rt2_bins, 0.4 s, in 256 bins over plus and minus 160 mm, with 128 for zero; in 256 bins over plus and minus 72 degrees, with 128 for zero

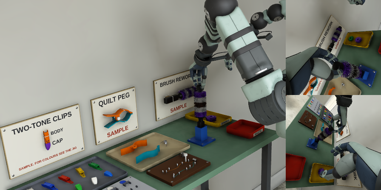R 463 -205 276, 1 0 -100, 51 86 1, 58, tips 12 4 105, 20 74 106, 5 74 106, -9 34 56. L 503 -11 235, 0 1 -100, -91 41 0, 22, tips 13 -22 104, 20 -56 105, 5 -57 105, -8 -34 51. Base. Camera -406 1071 641, 72 -62 -29, -67 -74 -8

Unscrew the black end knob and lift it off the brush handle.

0 129 129 128 128 128 128 71 128 128 128 128 128 128 128 128 128 128 128 128 128 129 142 128 128 128 232 128 128 128 128 128 128 128 128 128 128 127 126 128 128 128
